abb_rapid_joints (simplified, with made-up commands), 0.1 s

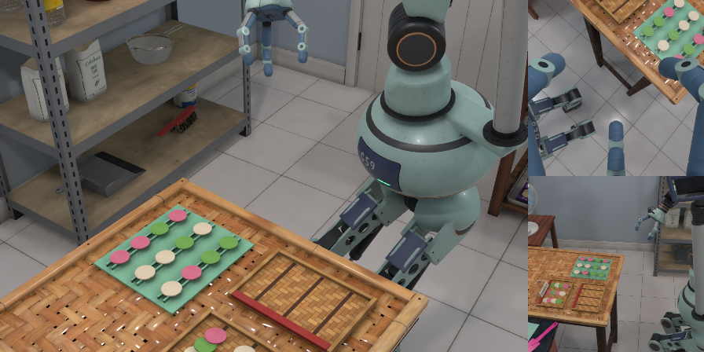R joints 42 -10 130 50 75 -13, 295 -44 284, 31 60 -74, 65 -70 -30, 96, tips 0 -61 148, 46 27 147, -46 27 147. Torso joints 172. Base. Camera 929 944 853, -43 -69 -58, -85 53 0
MoveAbsJ [42.2,-10.5,129.8,50.3,74.8,-12.8], v10, fine, tool0;
g_MoveTo 96.2;
Set_thumb [0.0,-61.3,147.5];
Set_index [46.2,26.9,147.5];
Set_middle [-46.3,26.9,147.5];
Set_torso [172.1];
Set_base [0.0,0.0,0.0];

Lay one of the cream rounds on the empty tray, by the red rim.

MoveAbsJ [35.6,-7.8,124.4,44.6,72.3,1.0], v300, fine, tool0;
g_MoveTo 107.9;
Set_thumb [0.0,-63.9,146.7];
Set_index [55.2,32.3,146.5];
Set_middle [-55.2,32.2,146.5];
